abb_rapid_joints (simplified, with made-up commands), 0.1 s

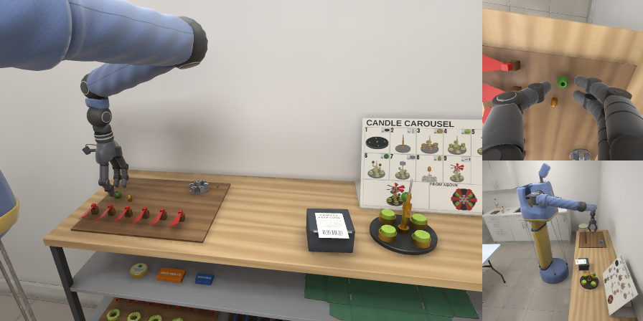R joints 81 -2 -108 83 -71 -7 157, 672 222 58, 1 0 -100, 95 32 0, 40, tips 0 -32 177, 15 31 178, -15 30 179. Torso joints 903. Base. Camera -92 -703 638, 80 43 -41, 45 -89 -5
MoveAbsJ [81.0,-2.3,-108.3,82.5,-71.3,-7.3,156.5], v10, fine, tool0;
g_MoveTo 40.2;
Set_thumb [0.0,-32.0,177.2];
Set_index [15.2,30.9,178.5];
Set_middle [-15.2,30.5,178.6];
Set_torso [903.2];
Set_base [0.0,0.0,0.0];

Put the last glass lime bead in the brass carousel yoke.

MoveAbsJ [79.6,-2.6,-109.0,81.2,-70.4,-8.2,155.5], v150, fine, tool0;
Set_thumb [0.0,-31.9,177.2];
Set_index [15.2,30.9,178.4];
Set_middle [-15.2,31.0,178.5];
